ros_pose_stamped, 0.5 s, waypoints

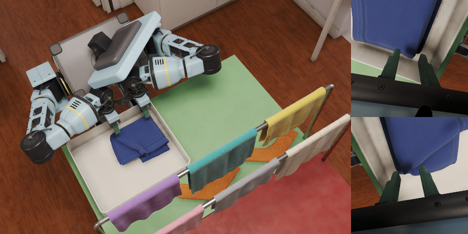R 341 -83 870, 23 -2 -97, 97 1 23, 36. L 341 62 871, 23 0 -97, -97 -2 -23, 35. Base. Camera 1186 -210 2372, -44 22 -87, 51 86 -4
right_pose: {position: {x: 0.3412, y: -0.0832, z: 0.8699}, orientation: {x: 0.699, y: 0.706, z: 0.072, w: 0.090}}
right_gripper: {position: 0.0360}
left_pose: {position: {x: 0.3413, y: 0.0615, z: 0.8714}, orientation: {x: -0.708, y: 0.696, z: -0.085, w: 0.080}}
left_gripper: {position: 0.0352}
base: {forward: 0.0000, left: 0.0000, turn_left: 0.000}

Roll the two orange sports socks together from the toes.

right_pose: {position: {x: 0.3405, y: -0.0833, z: 0.8757}, orientation: {x: 0.699, y: 0.706, z: 0.071, w: 0.089}}
left_pose: {position: {x: 0.3409, y: 0.0629, z: 0.8919}, orientation: {x: -0.732, y: 0.673, z: -0.079, w: 0.071}}
base: {forward: 0.0000, left: -0.0006, turn_left: 0.000}
